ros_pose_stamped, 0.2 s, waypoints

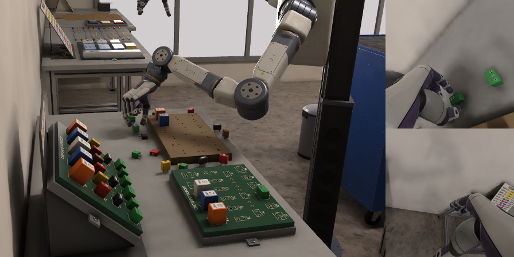R 614 -64 327, 0 0 -100, 100 0 0, 96, tips 15 -12 123, 21 106 124, 4 106 125, -13 107 122, -28 104 102. L 555 410 35, -9 15 -98, -86 -52 0, 15, tips 15 -25 124, 15 -67 125, 7 -43 73, -10 -40 65, -21 -39 59. Base. Camera 149 1815 554, 14 -93 -35, -99 -17 4
right_pose: {position: {x: 0.6137, y: -0.0639, z: 0.3271}, orientation: {x: -0.707, y: -0.707, z: 0.000, w: 0.000}}
right_gripper: {position: 0.0960}
right_thumb: {thumb_x: 0.0149, thumb_y: -0.0120, thumb_z: 0.1231}
right_index: {index_x: 0.0211, index_y: 0.1056, index_z: 0.1242}
right_middle: {middle_x: 0.0039, middle_y: 0.1063, middle_z: 0.1253}
right_ring: {ring_x: -0.0125, ring_y: 0.1067, ring_z: 0.1216}
right_little: {little_x: -0.0281, little_y: 0.1044, little_z: 0.1022}
left_pose: {position: {x: 0.5547, y: 0.4096, z: 0.0351}, orientation: {x: -0.868, y: 0.490, z: 0.077, w: 0.044}}
left_gripper: {position: 0.0149}
left_thumb: {thumb_x: 0.0153, thumb_y: -0.0253, thumb_z: 0.1240}
left_index: {index_x: 0.0154, index_y: -0.0672, index_z: 0.1252}
left_middle: {middle_x: 0.0066, middle_y: -0.0431, middle_z: 0.0732}
left_ring: {ring_x: -0.0101, ring_y: -0.0403, ring_z: 0.0655}
left_little: {little_x: -0.0215, little_y: -0.0391, little_z: 0.0592}
base: {forward: 0.0000, left: 0.0000, turn_left: 0.000}

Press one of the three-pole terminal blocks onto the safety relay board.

left_pose: {position: {x: 0.5547, y: 0.4096, z: 0.0261}, orientation: {x: -0.867, y: 0.490, z: 0.076, w: 0.044}}
left_gripper: {position: 0.0132}
left_thumb: {thumb_x: 0.0153, thumb_y: -0.0243, thumb_z: 0.1240}
left_index: {index_x: 0.0154, index_y: -0.0662, index_z: 0.1252}
left_middle: {middle_x: 0.0066, middle_y: -0.0431, middle_z: 0.0742}
left_ring: {ring_x: -0.0101, ring_y: -0.0403, ring_z: 0.0665}
left_little: {little_x: -0.0206, little_y: -0.0391, little_z: 0.0585}
base: {forward: 0.0001, left: -0.0001, turn_left: 0.000}
